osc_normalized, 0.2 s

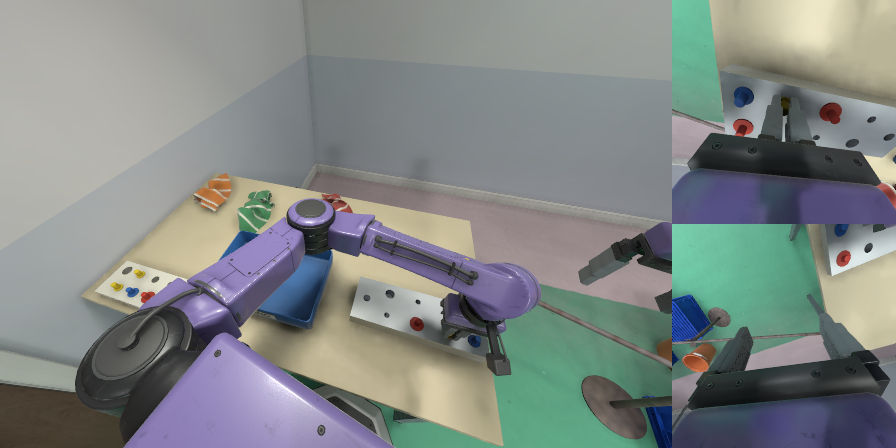R 498 -311 1040, 0 0 -100, 0 100 0, 94. L 378 -116 858, 0 0 -100, -22 98 0, 11. Base. Head 28 48. Camera 120 37 1390, 59 31 -74, 47 -88 0

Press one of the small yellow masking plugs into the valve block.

[0.000, 0.000, 0.000, 0.000, 0.000, 0.000, -1.00, 0.000, 0.001, -0.015, 0.000, 0.000, 0.000, 0.99, 0.000, 0.000, 0.000, 0.000, 0.000]
